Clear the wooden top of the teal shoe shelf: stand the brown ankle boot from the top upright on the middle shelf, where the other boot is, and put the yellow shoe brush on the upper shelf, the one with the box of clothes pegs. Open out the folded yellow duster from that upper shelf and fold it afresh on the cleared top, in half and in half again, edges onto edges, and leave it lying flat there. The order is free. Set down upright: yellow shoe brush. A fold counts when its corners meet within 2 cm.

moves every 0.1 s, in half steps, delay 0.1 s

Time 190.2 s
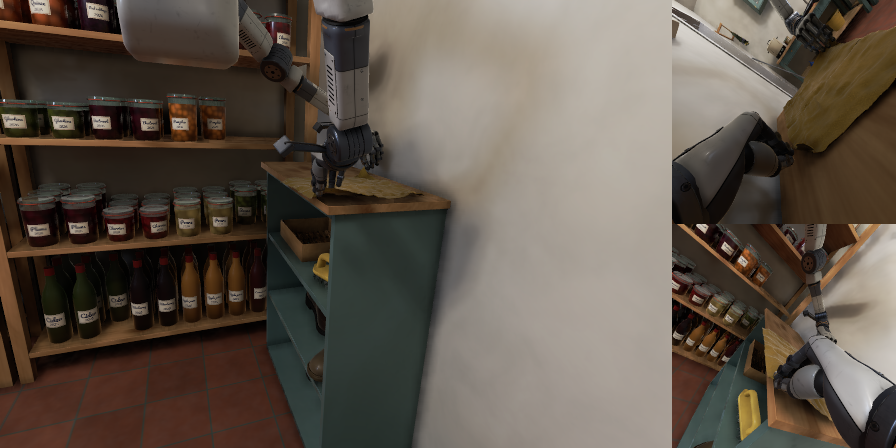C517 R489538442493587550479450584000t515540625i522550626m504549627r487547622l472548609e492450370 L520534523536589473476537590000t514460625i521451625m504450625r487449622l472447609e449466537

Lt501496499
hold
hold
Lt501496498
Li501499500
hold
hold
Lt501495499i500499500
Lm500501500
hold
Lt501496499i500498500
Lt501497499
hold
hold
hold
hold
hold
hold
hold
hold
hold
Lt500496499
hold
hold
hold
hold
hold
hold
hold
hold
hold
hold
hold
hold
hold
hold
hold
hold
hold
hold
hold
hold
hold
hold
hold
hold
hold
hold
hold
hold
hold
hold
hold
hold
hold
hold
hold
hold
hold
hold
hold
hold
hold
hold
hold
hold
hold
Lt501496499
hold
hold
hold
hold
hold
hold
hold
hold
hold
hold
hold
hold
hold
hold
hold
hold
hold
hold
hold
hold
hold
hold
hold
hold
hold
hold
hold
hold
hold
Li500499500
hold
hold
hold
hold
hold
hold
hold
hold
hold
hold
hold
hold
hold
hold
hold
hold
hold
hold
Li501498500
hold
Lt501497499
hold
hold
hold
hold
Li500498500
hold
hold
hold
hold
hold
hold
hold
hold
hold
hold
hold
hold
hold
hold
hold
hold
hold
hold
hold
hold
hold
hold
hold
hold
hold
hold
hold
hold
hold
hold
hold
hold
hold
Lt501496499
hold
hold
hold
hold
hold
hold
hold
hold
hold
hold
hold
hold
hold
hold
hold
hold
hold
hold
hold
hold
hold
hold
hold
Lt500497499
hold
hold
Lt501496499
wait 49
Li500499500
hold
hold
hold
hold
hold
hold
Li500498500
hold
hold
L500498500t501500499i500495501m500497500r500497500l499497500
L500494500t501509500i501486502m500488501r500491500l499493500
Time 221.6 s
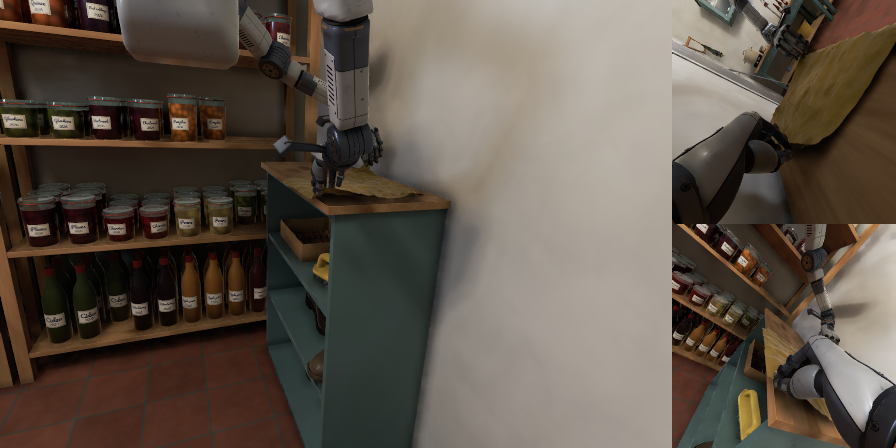C517 R489538442493587550479450584000t515540625i522550626m504549627r487547622l472548609e492450370 L519532521535592480491524597000t516452624i521439625m504452625r487450622l472448610e447464541

hold
R500500500499500498500 L502500499
R499500498497500500500t501510496i499495498m500498498r500503500l500503500
R500500497496502501500t501498498i499506500m500509499r500508500l499510501
R502500496493504500500t500487499i499516501m500518499r499519500l499521501
R502500496492504499500t500483500i499518501r499521501l500517500
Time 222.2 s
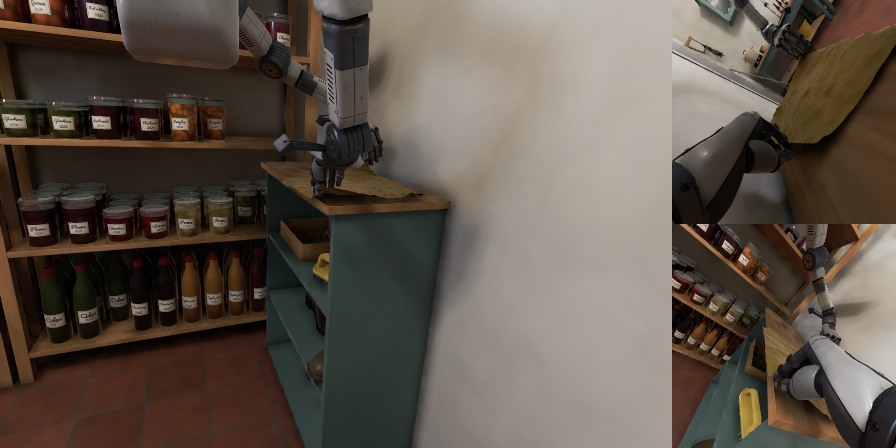C517 R489538442493587548479452585000t515541625i522551626m504551626r487550621l472552609e491450370 L519531522535592480491525597000t516452624i521439625m504452625r487450622l472448610e447464542

R499500496490504500500t500485500i500516499m500513499r500514500l501509499
R499500496491504501500t500493500i500507499r501507500l501506499
R501500494491504501500m500503500
R501500494490504500500
R502500496490504500500
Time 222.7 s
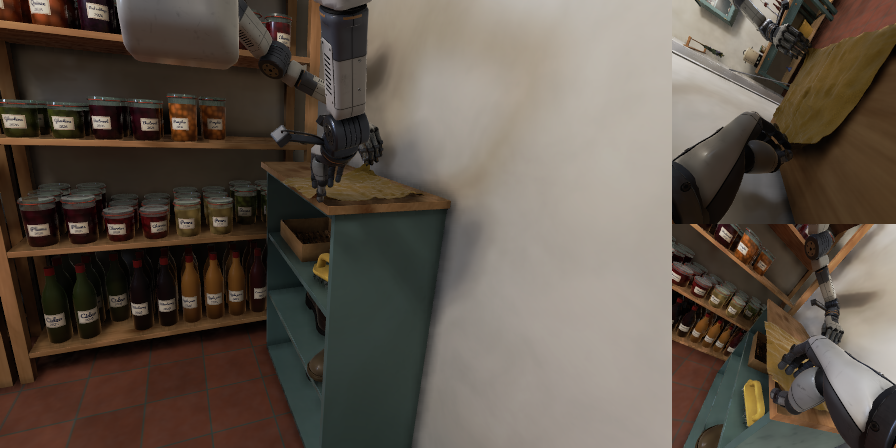C517 R490538440494591541483459590030t515524624i521570625m504569625r487570622l472570609e491447368 L519531522535592480491525597000t516452624i521439625m504452625r487450622l472448610e447464542

R502500496490504500500
R501500494490504500500
R497500490491506501500
R498502484493510500500
R495502479494512499500
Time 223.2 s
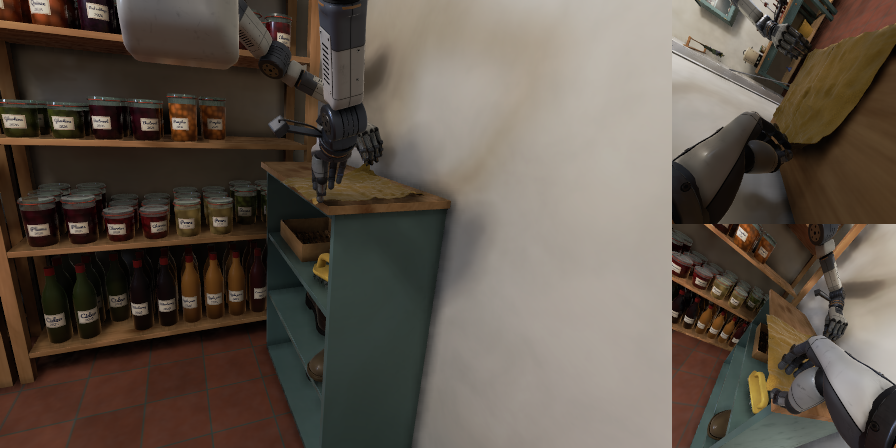C517 R490538438496595532487468594031t515524624i521570625m504570625r488570622l472572609e491445367 L519531522535592480491525597000t516452624i521439625m504452625r487450622l472448610e447464542

R494502475496514501500t500494500i500505500m500506500r500506500l500506500
R488498477498518501500t500485500i500515500m500515500r500513500l500515500
R486492481502518499500i500514500r500513500
R479482491507518500500r500509500
R472474503512518499500
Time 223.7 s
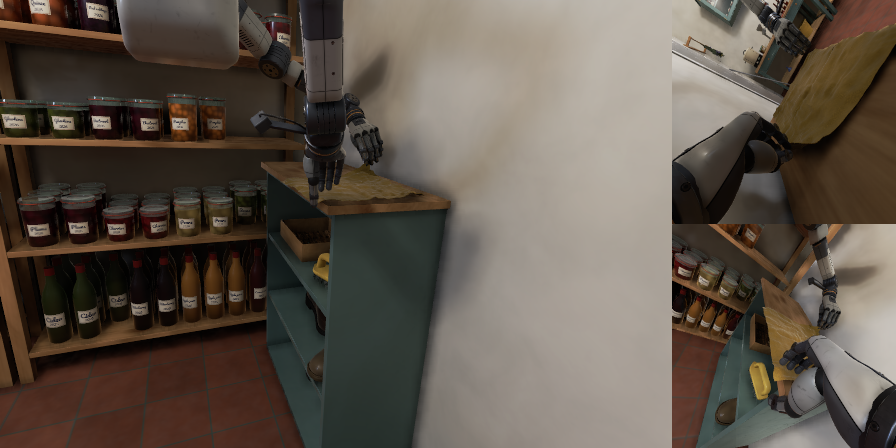C517 R488538432500595530501470595054t515513624i521581625m504582626r487581622l472584610e484443361 L519531522535592480491525597000t516452624i521439625m504452625r487450622l472448610e447464542

R466474522516518498500
R462478540519518496500
R459488559522520496500e490542510
R457496571524520495500
R454502583522520494500
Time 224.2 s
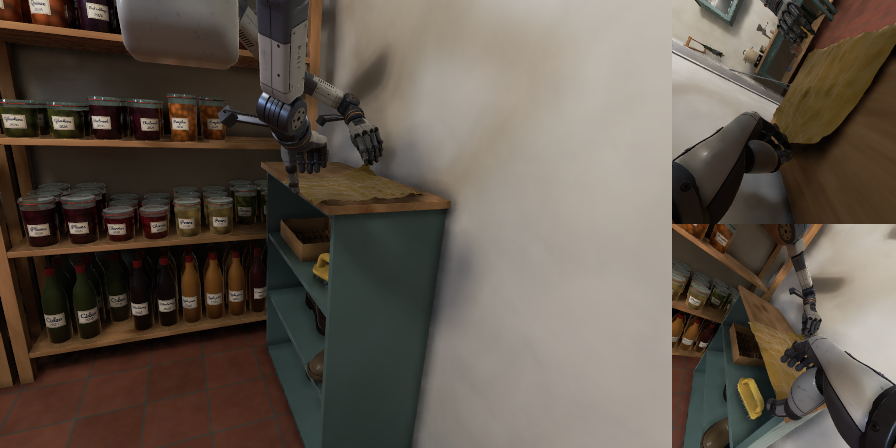C517 R479532440509589544516455588061t515509624i521584625m504585626r487584622l472586609e479447359 L519531522535592480491525597000t516452624i521439625m504452625r487450622l472448610e447464542

R454506586522520494500
R457508583522520494500
R460512584523520491500
R461518583521518492500
R463522582520516490500e453576574
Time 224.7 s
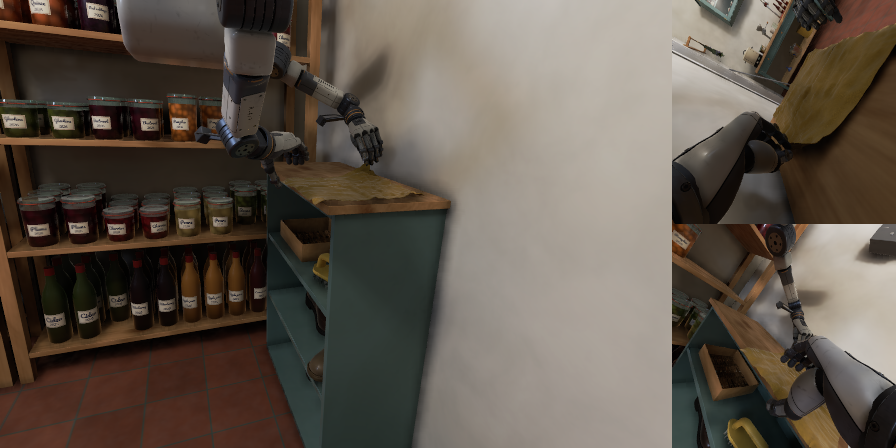C517 R467534464524577559528436572061t515509624i521584625m504585626r487584622l472586609e469470370 L519531522535592480491524597000t516452624i521439625m504452625r487450622l472448610e447464542

R466524579519516491500e454568583
R466526579519516491500
R473528572516514491500
R481526566514514492500
R494522556511510495500
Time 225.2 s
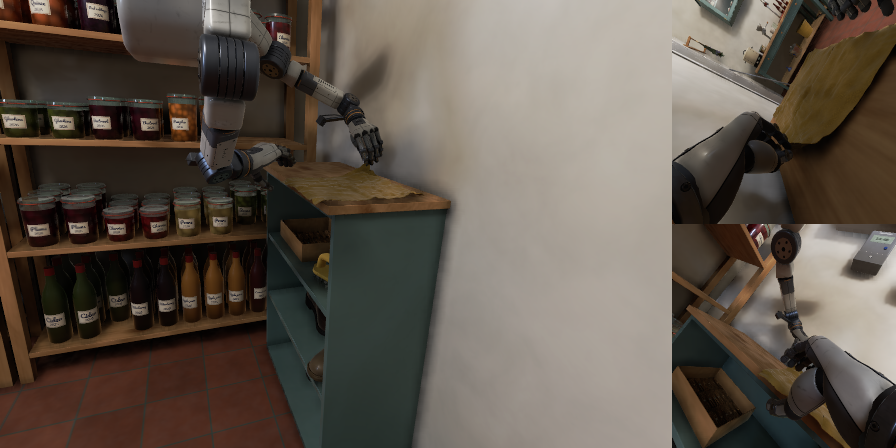C517 R459540485540563567532422554061t515509624i521584625m504585626r487584622l472586609e455487392 L519531522535592480491524597000t516452624i521439625m504452625r487450622l472448610e447464542

R503518548506508495500
R512516536505506496500
R512512526
R510508517502502499500
R507504510
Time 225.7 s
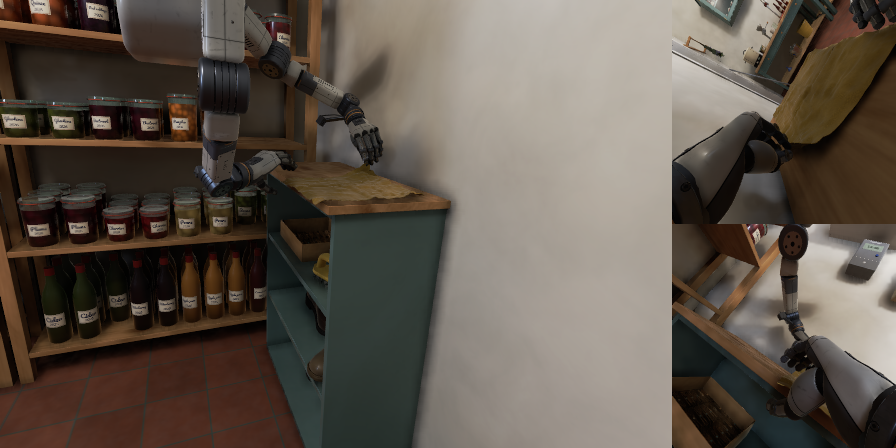C517 R460544497547556568532417546061t515509624i521584625m504585626r487584622l472586609e449491409 L519531522535592480491524597000t516452624i521439625m504452625r487450622l472448610e447464542

R504502505
hold
hold
R517494503t500506500i500495500m500495500r500495500l500495500
R531486505
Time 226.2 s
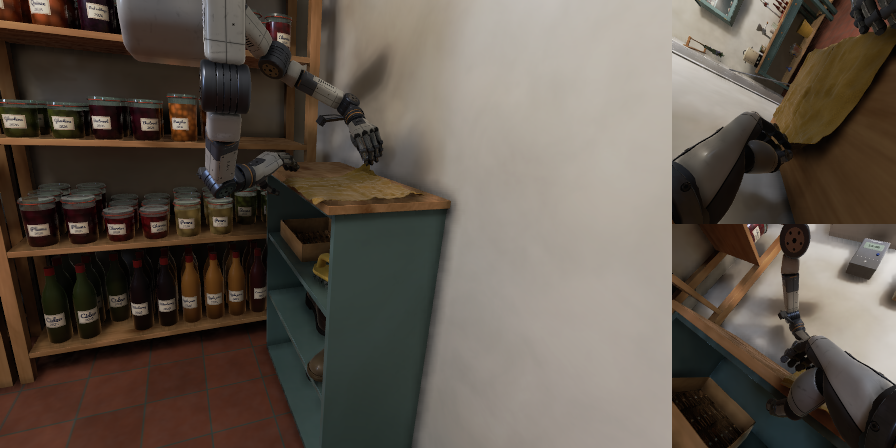C517 R461545499548556568532417546061t515509624i521584625m504585626r487584622l472586609e449491411 L519531522535592480491525597000t516452624i521439625m504452625r487450622l472448610e447464542

R525486504t500506500i500495500m500495500r500495500
R510488500t500504500i500495500m500495500r500495500l500496500
R502488499t500504500i500495500m500495500r500495500l500496500
R499488498t500504500i500495500m500494500r500494500l500496500
R499488498t500504500i500495500m500494500r500494500l500496500e509498491
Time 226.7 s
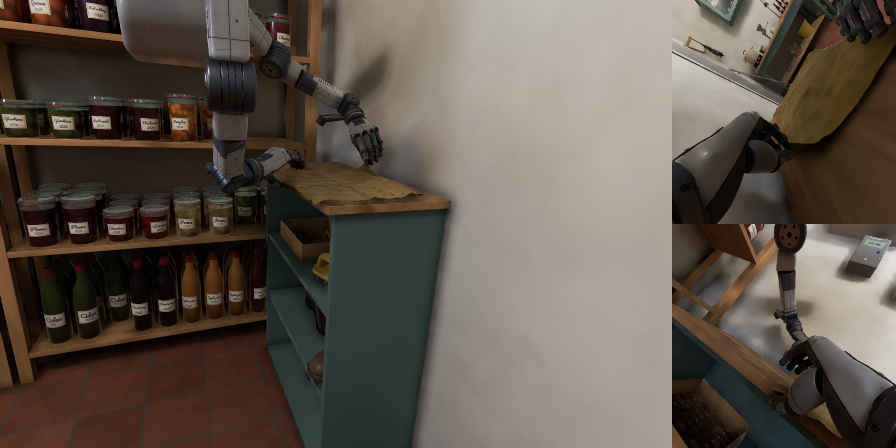C517 R465542499548556568532417546045t515516624i521577625m504577626r488577622l472579609e452491408 L519531522535592480491525597000t516452624i521439625m504452625r487450622l472448610e447464542

R500488497t500504500i500495500m500494500r500494500l500495500
R500490497t500504500i500495500m500494500r500494500l500495500
R498492497t500504500i500495500m500494500r500494500l500495500
R498492497t500504500i500495500m500494500r500494500l500495500
R500492497t500504500i500495500m500494500r500494500l500495500
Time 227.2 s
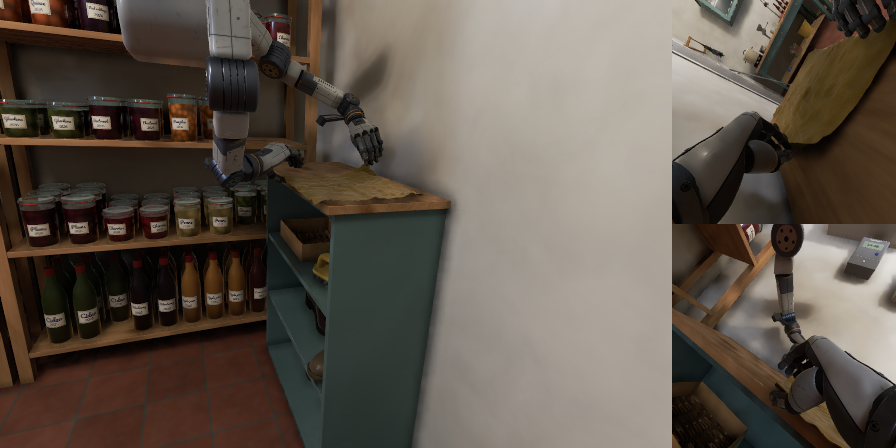C517 R465539499548556568532417546031t515522624i521569625m504568626r488568622l472572609e453491405 L519531522535592480491525597000t516452624i521439625m504452625r487450622l472448610e447464542

R500496497t500505500i500495500m500494500r500494500l500495500
R498500497t500505500i500495500m500494500r500494500l501494500
R498504497t500505500i500495500m500494500r500494500l501494500
Rt500505500i500495500m500494500r500494499l500494500
R499502498t500505500i500495500m500494500r500494499l500495500
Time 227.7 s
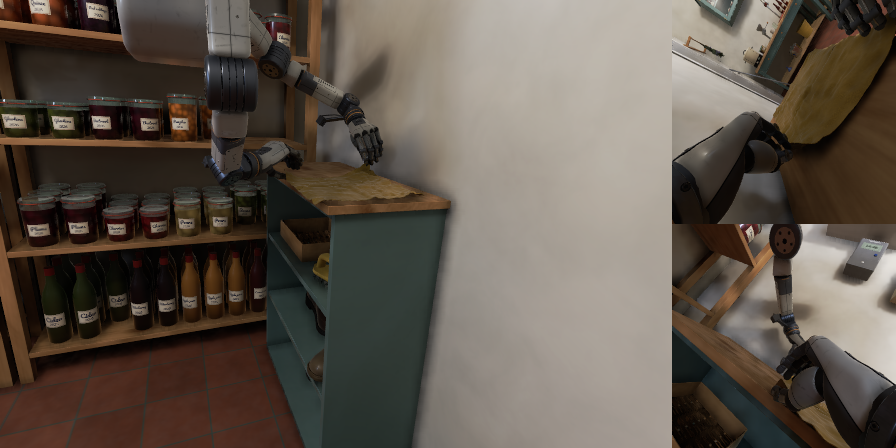C517 R465538498548556568532417546017t515529624i521561625m504559626r487558622l473564609e453490404 L519531522535592480491525597000t516452624i521439625m504452625r487450622l472448610e447464542

R499502498t500505500i500494500m500494500r500494500l500495500
R498502497t500505500i500494500m500494500r500495500l500494500
R499504498t500505500i500494500m500494500r500495500l500494500
R499504498t500505500i500494499m500495499r500495500l500494500
R499504498t500505500i500494499r500497500l500494500
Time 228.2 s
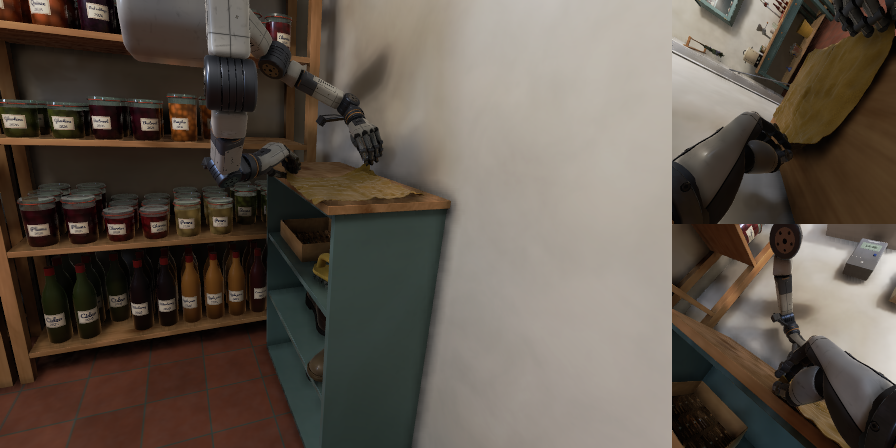C517 R464539497548556568532417546001t515536625i521553626m504550626r487550622l472555610e453491404 L519531522535592480491525597000t516452624i521439625m504452625r487450622l472448610e447464542

Rt500506500i500495499
Rt499507500
Rt499509499
R500498500t500508497m500498499
R500494503t501513495i499493497m501496498
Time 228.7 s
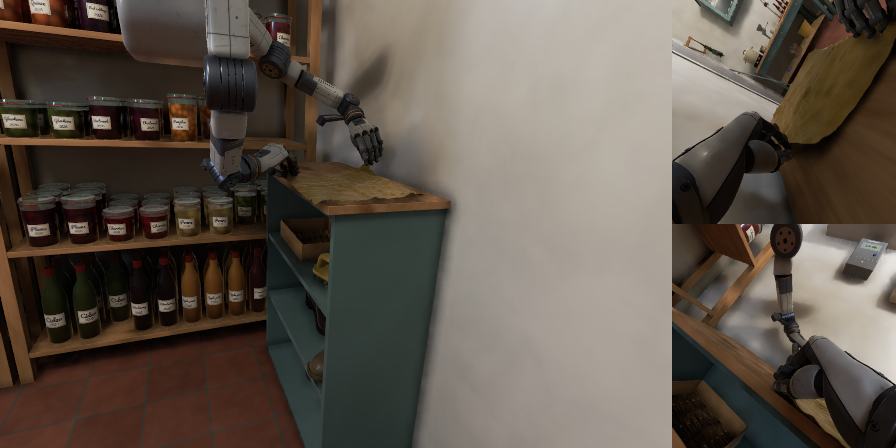C517 R464539497548556568532417546000t515538626i521550626m504548626r487547622l472549610e453491405 L519531522535592480491525597000t516452624i521439625m504452625r487450622l472448610e447464542

R498490504t501516494i499491497m501495498
R496484508
R495478511
R497480510
R496488505
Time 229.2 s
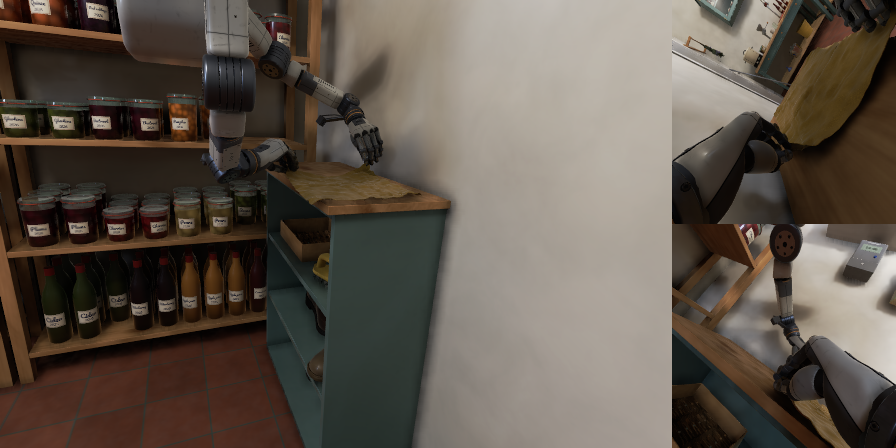C517 R463536499548556568532417546000t515539625i522549625m504548626r487547622l472549610e452490404 L519531522535592480491525597000t516452624i521439625m504452625r487450622l472448610e447464542

R498494501
R500498500
hold
hold
R500498503503498500500 L499498506
R498494507504496499500 L497496512
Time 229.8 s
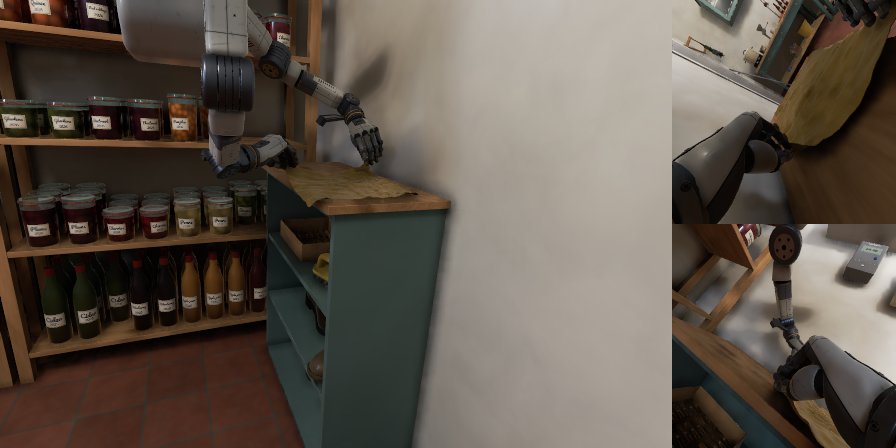C517 R463534499548556568532417546000t515539625i522549625m504548626r487547622l472549610e452490403 L519531522535592480491525597000t516452624i521439625m504452625r487450622l472448610e447464542

R498492511507492500500 L495492521
R498488514512488499500 L494488526
R497484517514486499500 L492484530
R497482520517486500500 L492480533500498500500
R496478518521490502500 L493476528501496502500
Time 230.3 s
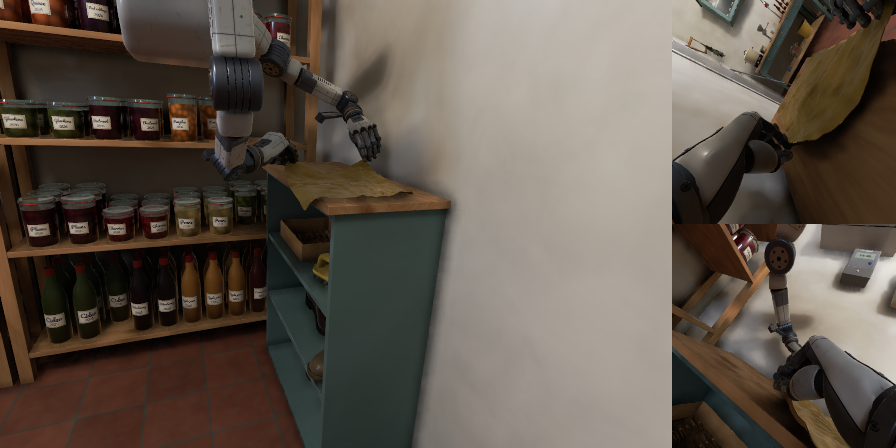C517 R462531503542549576528413541000t515539625i522549625m504548626r487547622l472549610e456490405 L518529528535592480491525597000t516452624i521439625m504452625r487450622l472448610e446462544

R498472514522492504500 L495472521501494504500
R498470507523496508500 L498468511501490504500e478482528
R501470502524500512500 L501466502501488504500
R502472496525504514500 L501468492500486507500
R505474489526508516500e494502509 L507470485500484507500
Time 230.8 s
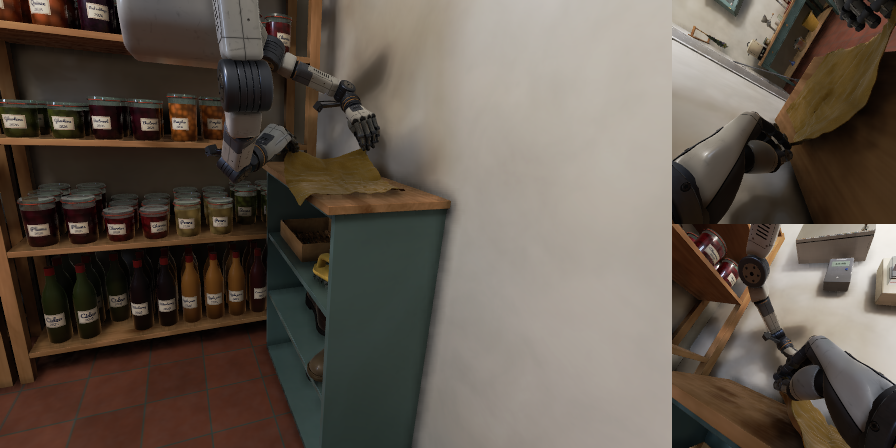C517 R462523506535534587531408524000t515539625i522549625m504548626r487547622l472549610e458490409 L517521532533593483484523596000t516452624i521439625m504452625r487450622l472448610e441458550

R507478480526510518500e494502505 L511476477500484507500
R510480476525510521500 L513480471500484507500
R512486472525512524500 L515484467500484507500
R513488471525514524500 L517488465500482507500
R514492468522514524500 L517492463500482507500
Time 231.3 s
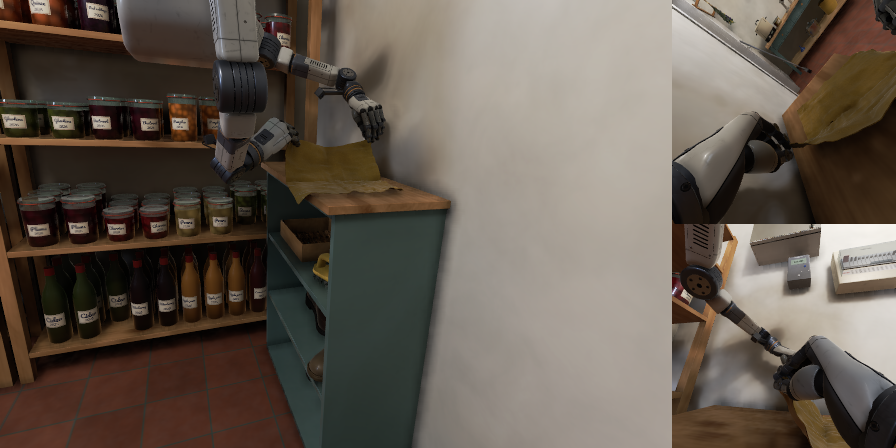C517 R464517501538519591548413498000t515539625i522549625m504548626r487547622l472549610e455491410 L520515526528595488467521592000t516452624i521439625m504452625r487450622l472448610e438456554

R516494464520516525500 L518494457500484507500
R516498461520516525500 L520496456500486507500
R515498462522518526500 L520498456500484507500
R516500464520518525500 L519500459500484507500
R514500465520518525500 L518502460500484507500e524488492
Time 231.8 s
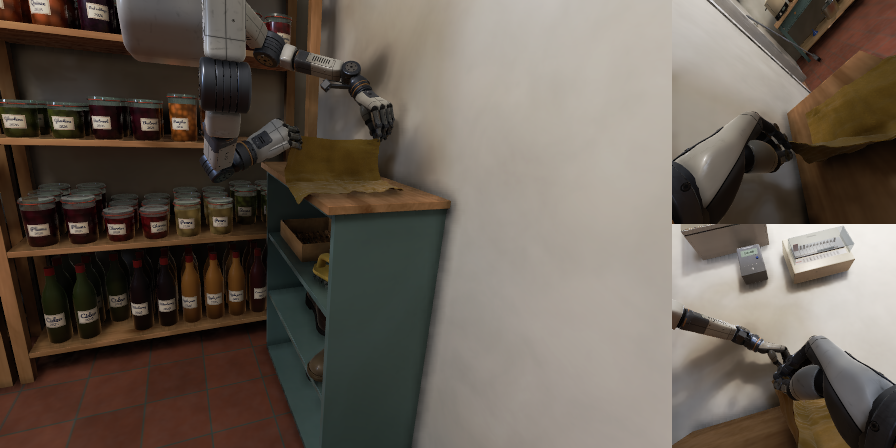C517 R468515491548510587565429472000t515539625i522549625m504548626r487547622l472549610e449491407 L524513515522597493452517586000t516452624i521439625m504452625r487450622l472448610e442455552

R514502465519518526500 L518506460500484507500
R514506465519518526500 L517510463500484507500
R514510468519520526500e488498497 L517512463500484507500
R514512468519520526500 L517514463500484507500
R512512469519520526500 L516514464500484507500
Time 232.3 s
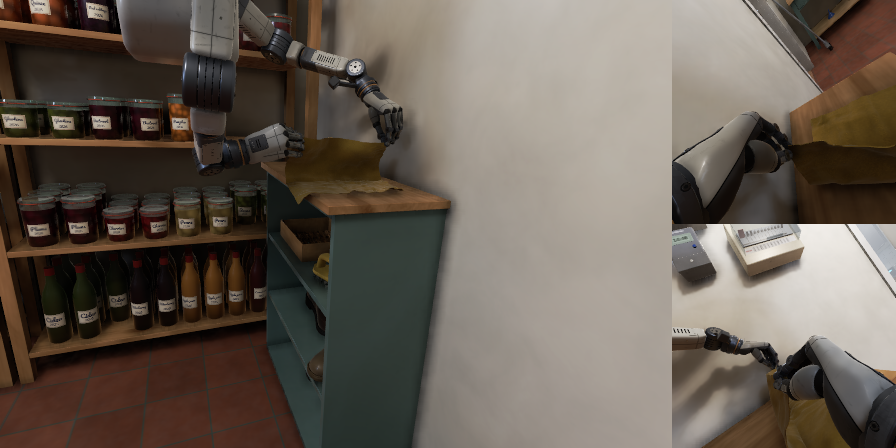C517 R472516481560507579572453449000t515540625i522549625m504547626r487547622l472549610e444491405 L529516504516599496439513578000t516452624i521439625m504452625r487450622l472448610e449453549

R512512469519520526500 L517516465500482507500
R512512472518518524500 L515518469500482507500
R511514475519518526500t501515495 L513520471500484507500
R510518476519520526500 L511524475500484507500
R507520480519520526500 L511526477500484507500
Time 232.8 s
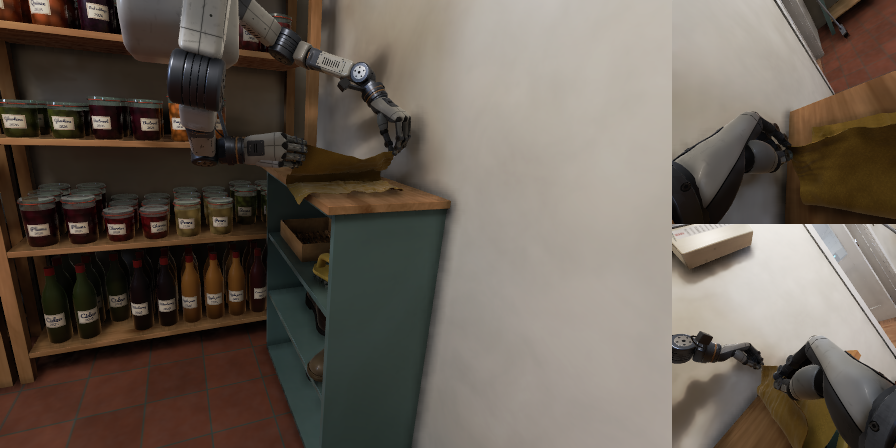C517 R476520472572510569569481430000t515540625i522549625m504547626r487547622l472549610e440490403 L533520495509600499427507567000t516452623i521439625m504452625r487450622l472448610e455454542

R507522482519518526500 L510528480500486507500
R508522484520518525500 L509528481500486507500
R508522484520518525500 L507524482499486506500
R505524484520518525500 L508520484501488504500
R505522486518516521500e499500498 L506514488501492504500
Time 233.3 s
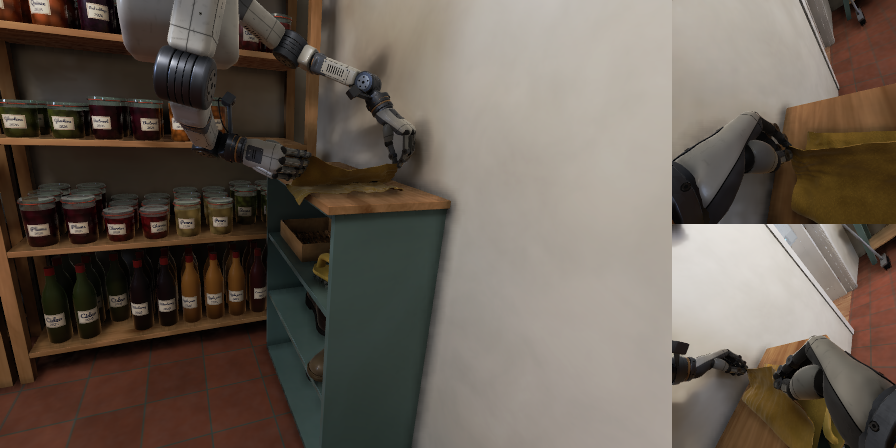C517 R478526467580516558557512418000t515540625i522549625m504547626r487547622l472549610e436489403 L535528489502600500418502556000t516452623i521439625m504452625r487450622l472448610e460457534

R505516489515512517500e502500499 L502508493500496503500
R506512491509510513500 L500504497500498500500
R502508493507506510500 Lt500492497
L502500499
hold
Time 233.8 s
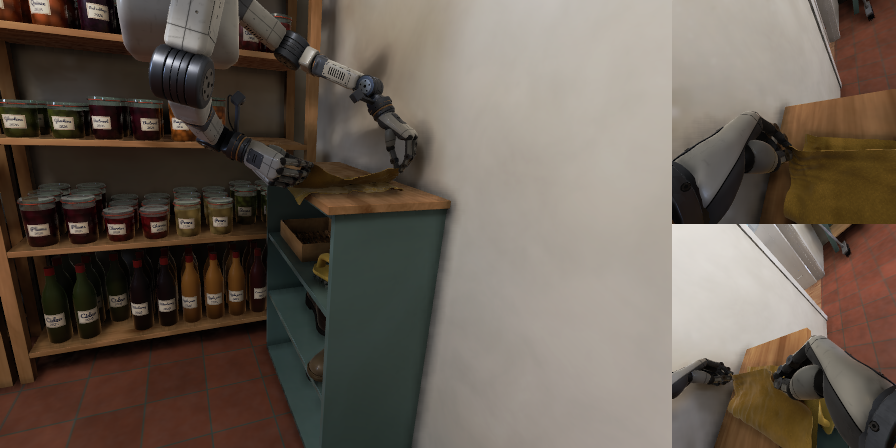C517 R480530464583521551544530415000t515540625i522549625m504547626r487547622l472549610e435489403 L536530488500600500415500553000t516452623i521439625m504452625r487450622l472448610e461458532

hold
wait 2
R499502496502504503500 L501504494
R499506491505506506500 L501506487
R498508487508508507500 L501510477
R497512485509510509500 L503514473
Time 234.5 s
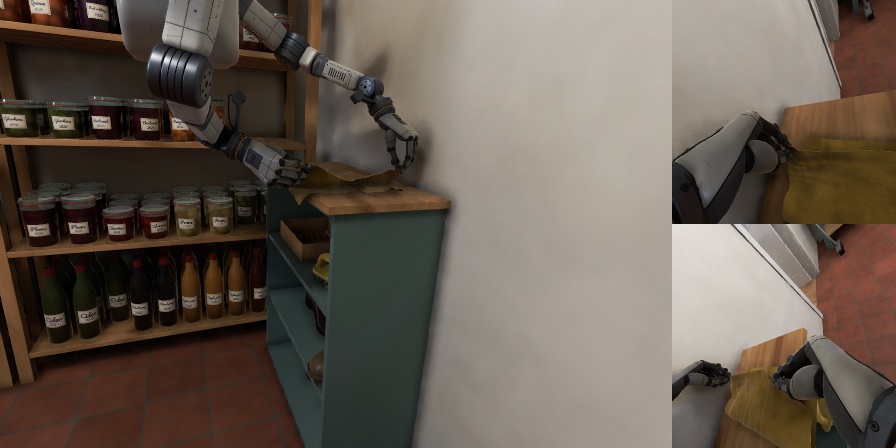C517 R480531463584522549541533415000t515540625i522549625m504547626r487547622l472549610e434489402 L536530486500600500415500553000t516452623i521439625m504452625r487450622l472448610e461458530

R497512485510510510500 L502516472e512502476
R496512488510510510500 L501518477
R497512490508510511500 L503518480
R499512491508508511500 L501518484
R500510493508508507500 L502514489
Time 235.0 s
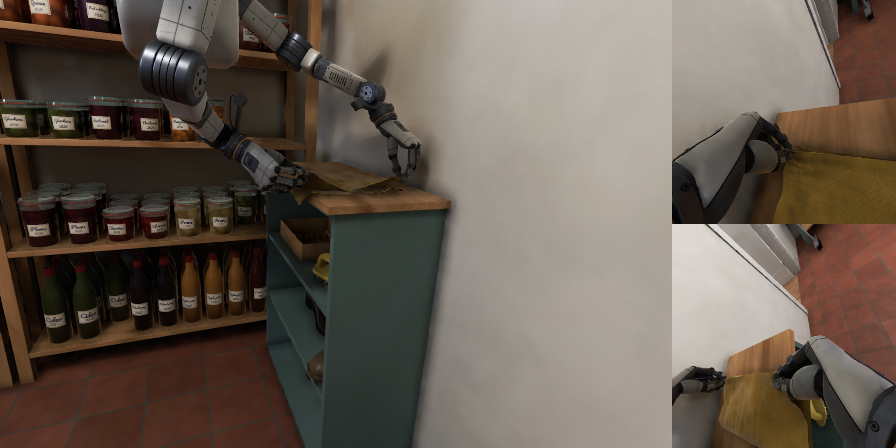C517 R479534459586525544531542415000t515540625i522549625m504547626r487547622l472549610e433488401 L537534480500600500415500553000t516452623i521439625m504452625r487450622l472448610e464460524

R499506496506506505500 L501510492
R499502498
hold
L500500500
hold
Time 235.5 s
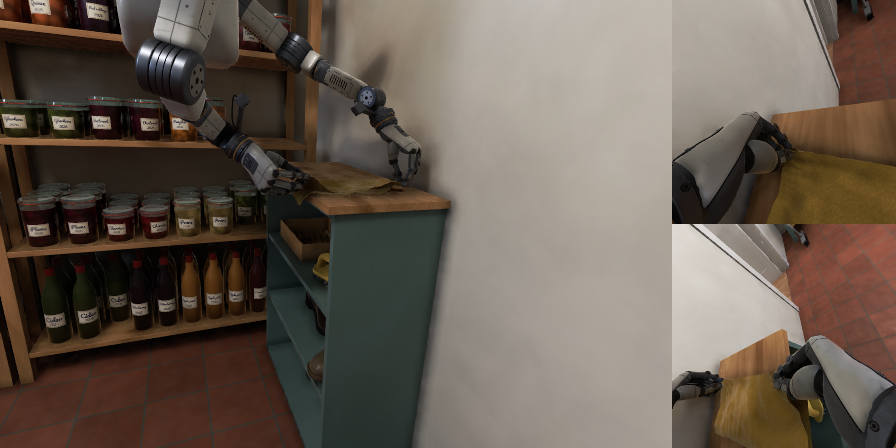C517 R479536457587528541524548416000t515540625i522549625m504547626r487547622l472549610e432488401 L537537478500600500415500553000t516452623i521439625m504452625r487450622l472448610e464461522

Rt501514495
Rt501508497i499498499m500501499r500505500l499504500 L502500499t500499499i500502499m500497500r500496500l499496500
R500500497t500497498i499508500m500512500r500512501l499511500 Lt499511501i500498500m500491500r500489500l499492500
Rt500489499i499513500m500515500r500516501l499519501 L503500498t499519501i500496501m500487501r500485500l500486500
R500502497t499486500i499515500m500514500r500510500l501514500 L503502498t499520501i500495501m500490501l500491500
R500500497i500512500m500511500r500509499 L503502498t499512500m500490500r500493500l500493500
R499500496t500495501i500505500m500505500l501503499 L503502498i500499500l500496499
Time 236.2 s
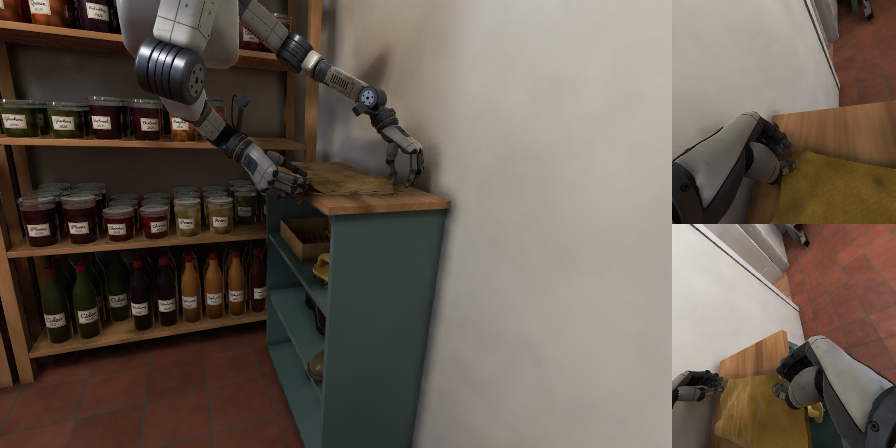C517 R479536457587528541524548416017t515530624i521563625m504562625r487562622l472566610e432488400 L538537477500600500415500553017t515470624i521435626m504440626r487436622l472436610e464461521

R499500496t500499500 L505500496
R500500497r500501500 L505500496
R500500497 L505500496
R501500494 L505502496
R498502487497498500500 L507502492499500498500
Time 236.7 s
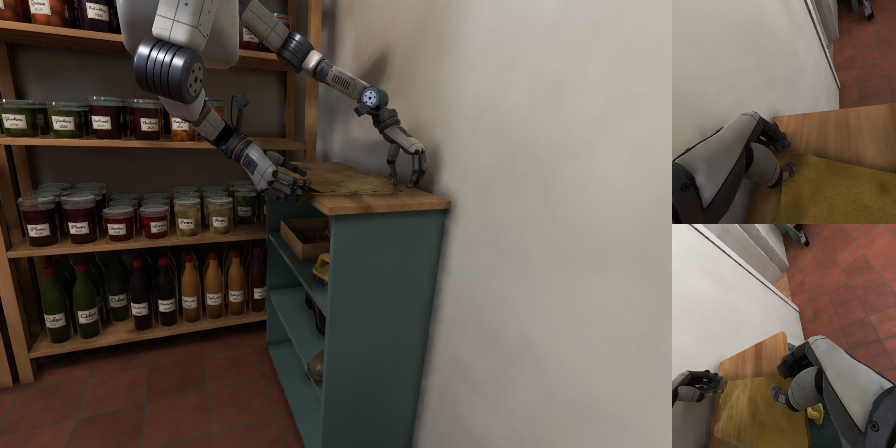C517 R479536456587528541524548416023t515528624i521566625m504566626r487566621l472568609e432487399 L539537476500600500415500553022t515472624i521435626m504435625r487434622l472432609e465461519

R495504479496496498500 L511502487498500497500
R494506475495494496500 L514504482498500497500
R492506471492494496500 L516502481498498494500
R490502473489492495500 L511496485498498494500
R490498475486490495500 L506488488495498494500
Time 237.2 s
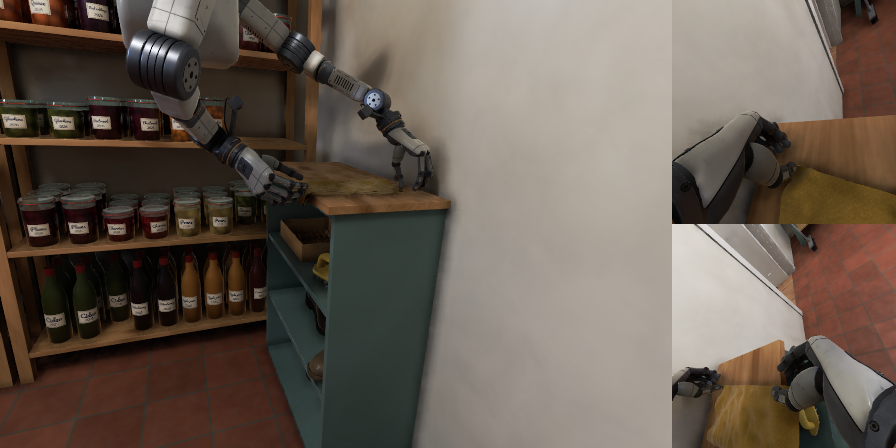C517 R477537450585528544529543415023t515528624i521566625m504566626r487566621l472568609e432486395 L542538472504600498415504552022t515472624i521435626m504435625r487434622l472432609e466462513

R487492479480488493500e507496480 L500474490494496492500
R484488482477484492500 L495466494495494489500
R488488487480486493500 L492468496496494491500
R490492490485490493500 L493478498496496495500
L496488498
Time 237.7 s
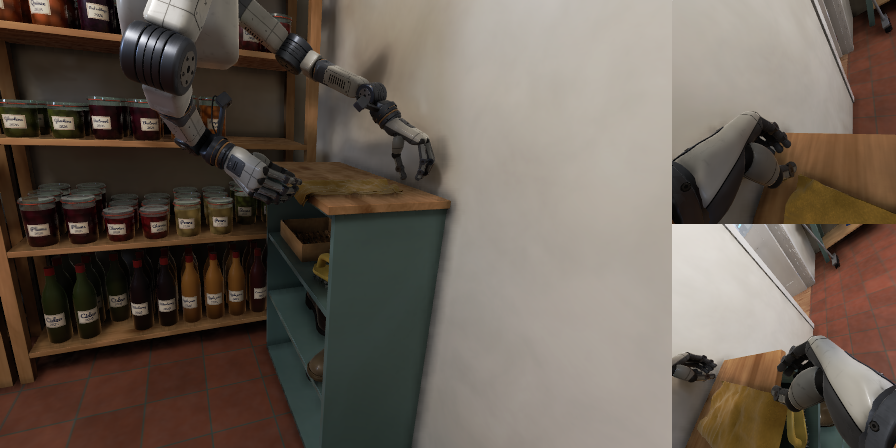C517 R474534445582531549542525413023t515528624i521566625m504566626r487566621l472568609e433484389 L542531470512599494413513548022t515472624i521435626m504435625r487434622l472432609e464462520

hold
R501500502500500500500 L502500499499500498500
hold
hold
R500498500498498497500t500494500i500506500m500506500r500506500l500506500 L489496508497502500500t500506500i500494499m500494500r500494500l500494500
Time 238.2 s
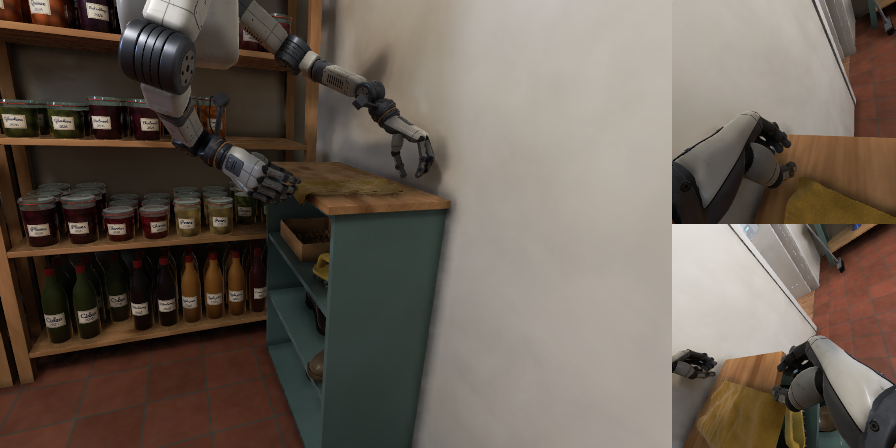C517 R473534445581531549544523413023t515528624i521566625m504566626r487566621l472568609e433484388 L542530470513599493413514548022t515472624i521435626m504435625r487434622l472432609e463462521

R500498500494494495500t500482500i500518500m500517500r500516500l500518500 L475494516492504496500t500518500i500482499m500482500r501488500l499482501
R499500498491490491500t500482500i500518500m500517500r500516500l500515500 L457492526487506492500t500518500i500482500m500482500r500482500l500484501e462504563
R500500497488488487500r500513500l501510500 L438488533483508487500r500487500l501490500
R500498497483484483500l500504500 L419486539478508484500l501496499
R499498498480480480500i500501500m500502500l500503500 L405486542476508480500
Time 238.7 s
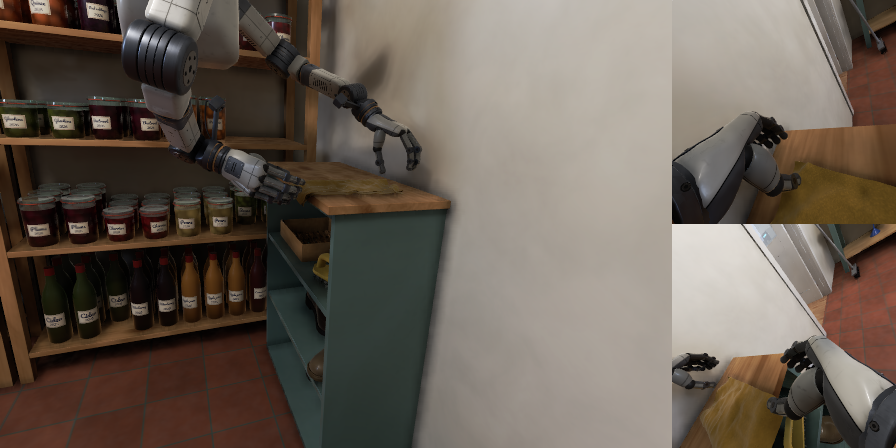C517 R473534444580529553552512416058t515510624i521584625m504583626r487583622l472585610e434484388 L531527476520596482418526550058t515490624i521416625m504416625r487417622l472415610e455464534

R499498498479480478500 L398490540476506478500
R500500497480482480500 L399492534477502475500
R502500496480480480500 L395496532478496474500
R500500497479480478500 L392498529478494474500
R499500498479482478500 L392502525481492474500
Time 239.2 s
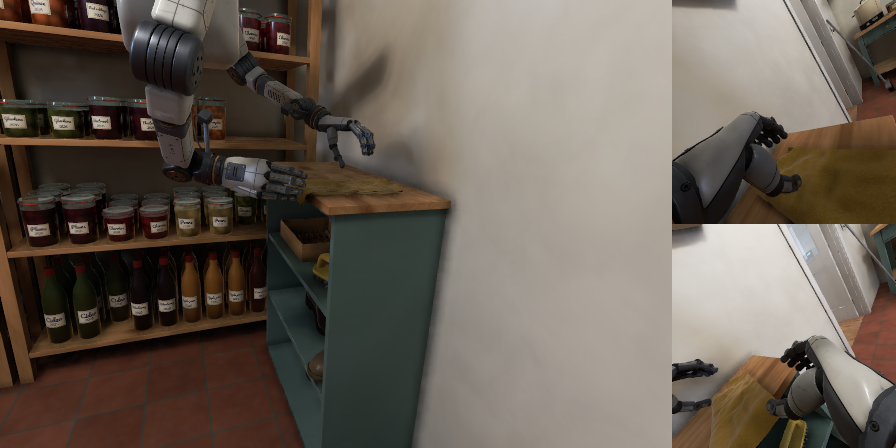C517 R473533444574525562566488426060t515509624i521584625m504584626r487585622l472587609e437485387 L507524485538585464426552544060t515491624i521416625m504416625r487416622l472413609e422469549

R502498499480482480500 L395506522484488472500
R502498499480482480500 L393512519487484472500
R500500497477482479500e520502497 L395520515487482472500
R502500499477482479500 L398530510488480474500
R502500499479482478500 L405540502491480474500e457518455
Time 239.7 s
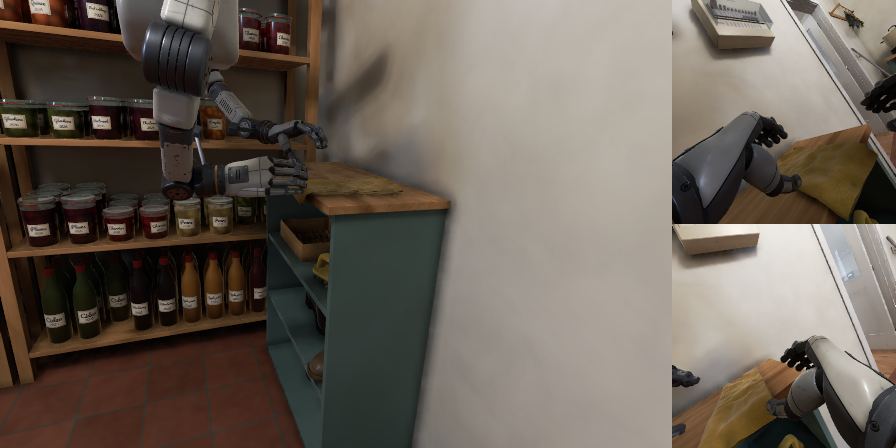C517 R473533444567525570572457446060t515509624i521584625m504585626r487585622l472587609e441485387 L476526491566564459441577524060t515491624i521416625m504416625r487416622l472413609e391470545

R500500500479484478500 L420550492494478475500e476534440
R500500500477484479500 L433560479497476475500
R500500500477484479500 L460560469500476480500
R498502501479484478500 L483554463501476484500
R500502503479486478500 L501544464502480489500
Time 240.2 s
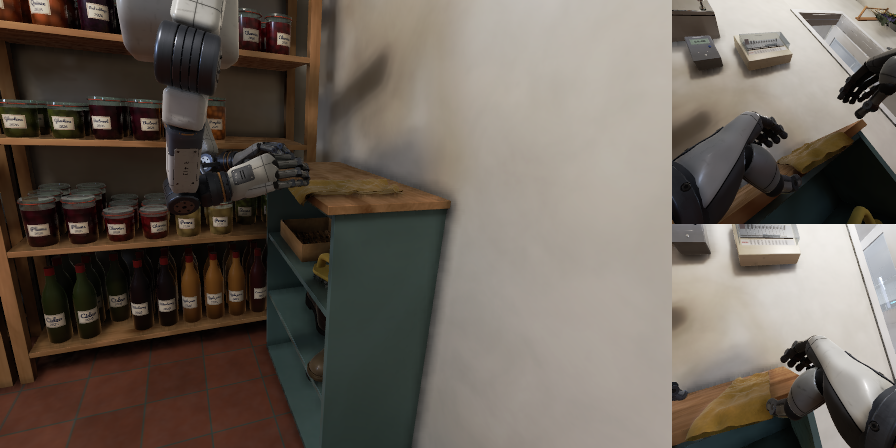C517 R473533444561527575568434469060t515509624i521584625m504585626r487585622l472587609e445484385 L460539487585545474456589510060t515491624i521416625m504416625r487416622l472413609e386480527

R498502504478486476500 L512532469504484492500
R499504506476486478500 L515520477504490495500
R499506508476486478500 L512510486502494499500
R498510511478488476500 L506504495
R499512516478488476500
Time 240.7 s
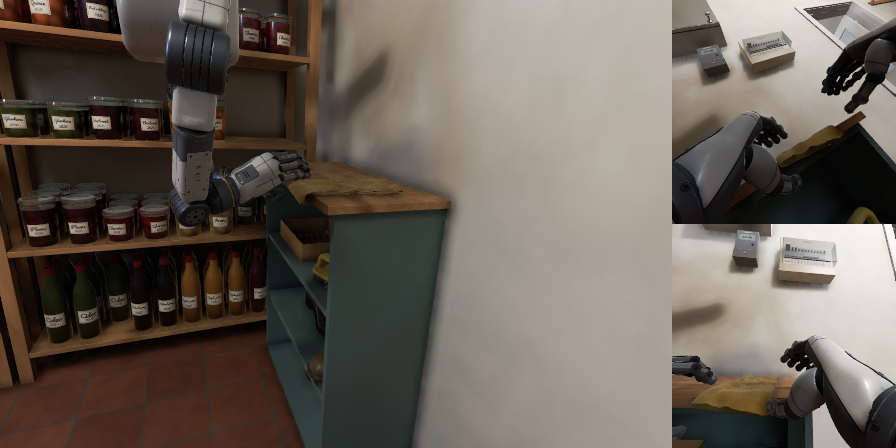C517 R472534446557531576554416493060t515509624i521584625m504585626r487585622l472587609e448484385 L463544481590540484460591507060t515491624i521416625m504416625r487416622l472413609e393488511

R500516520476486478500 L500500500500500500500
R501520522476486478500
R501524529478488476500
R501528532479488478500
R501528529481490481500
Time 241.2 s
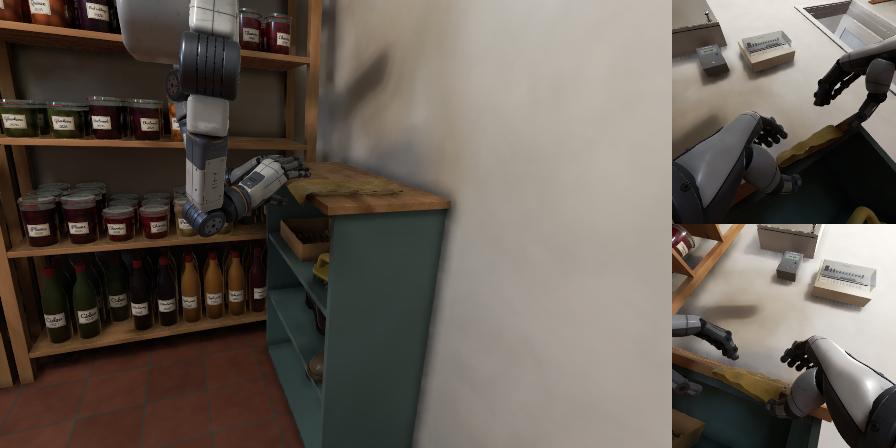C517 R472540452555535576534408518060t515509624i521584625m504585626r487585622l472587609e450486389 L463544481590541484460591507060t515491624i521416625m504416625r487416622l472413609e393488511

R502524526484492485500
R501518522489494488500
R501512514492496493500
hold
hold
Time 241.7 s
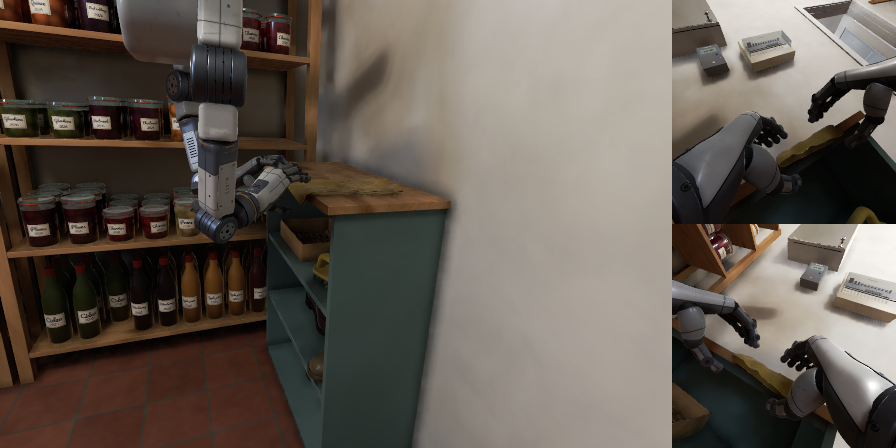C517 R473545458555537575522407530060t515509624i521584625m504585626r487585622l472587609e451489396 L463544481590541484460591507060t515491624i521416625m504416625r487416622l472413609e393488511

hold
R505504504 L506502501
R512506506 L513504501
R520504510 L522506504
R525504511 L529504506
R527502513 L532502506
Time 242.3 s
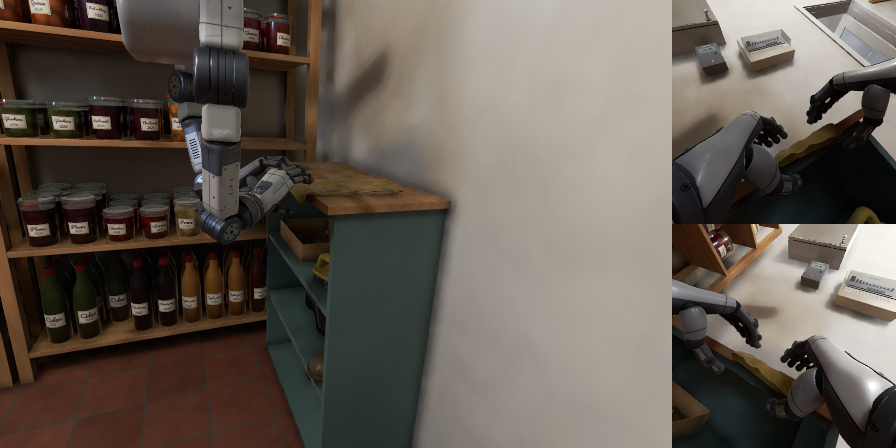C517 R475546459555537575522407530060t515509624i521584625m504585626r487585622l472587609e452489398 L465545482590541484460591507060t515491624i521416625m504416625r487416622l472413609e395488510

R528500514 L530500508
R524500512 L525500507
R518500507t500506500i500495500m500495500r500495500l500496500 L518500504t500493500i500505500m500505500r500505500l500506500
R507496502e515498497
R499492498i500495500m500495500r500495500l500496500e513496488 L498496501i500505500r500505500l500505500
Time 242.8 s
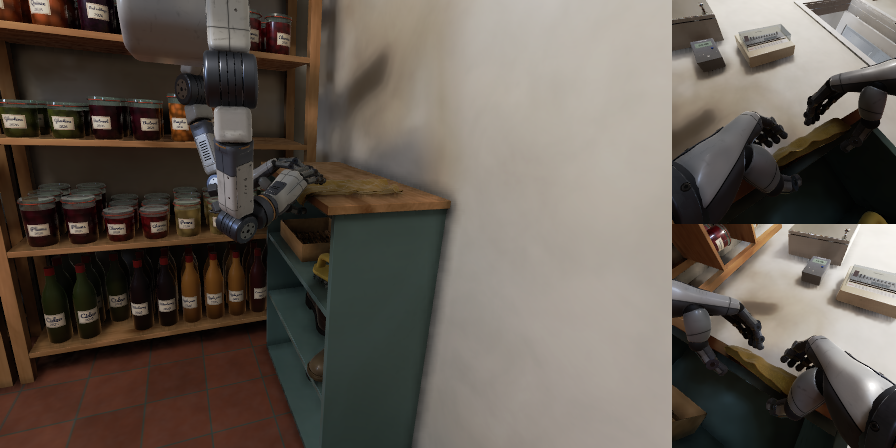C517 R481546462555538575522407530060t515509624i521584625m504584626r487585622l472587610e455489400 L472546483590541484460591507060t515491624i521416625m504416625r487416622l472413609e399489511

R496490495t500504500i500495500m500494500r500495500l500497500 L494494499t500495500i500505500m500505500r500505500l500505500
R495490496t500504500i500495500m500494500r500495500l500496500 L494494499i500505500r500505500l500505500
R496490498i500495500m500494500r500495500 L496492501t500497500i500505500m500504500r500506499l500505500
R496490498t500504500i500495500m500494500r500495500l500497500 L496490501t500497500i500505500m500504500r500506499l500505500
R495490496t500504500i500495500m500494500r500495500l500497500 L494490499t500496500i500505500m500504500r500506500l500505500
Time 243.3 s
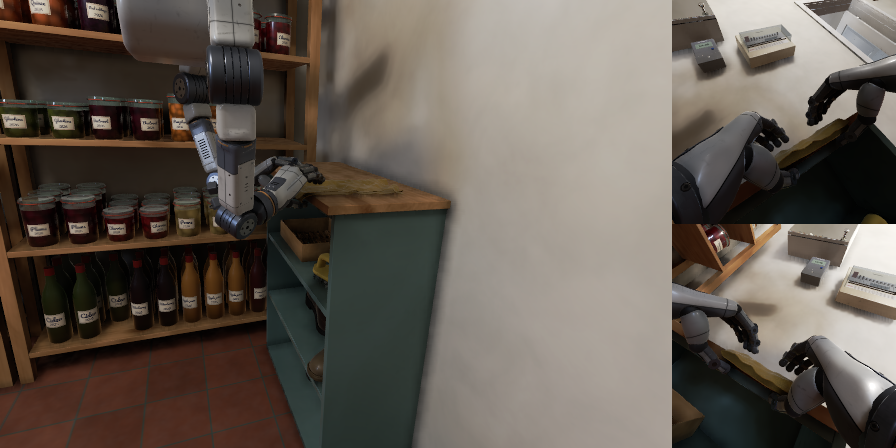C517 R481544462555538575522407530042t515517624i521575625m504574626r487576622l472579610e457488396 L472544483590541484460591507042t515482624i521425626m504424625r487425622l473424609e397489512

R495490496t500504500i500495500m500494500r500495500l500496500 L494492499i500505500m500504500r500505500l500505500
R495490496t500504500i500495500m500494500r500495500 L497492500t500496500i500506500m500504500r500505500l500505500
R494492495t500504500i500495500m500494500r500495500l500496500 L497490500t500496500i500506500m500504500r500505500l500505500
R494492495t500504500i500495500m500494500r500495500l500496500 L496492501t500496500i500506500m500504500r500505500l500505500
R495494496t500504500i500495500m500494500r500495500l500496500 L496494501t500496500i500506500m500504500r500505500l500505500
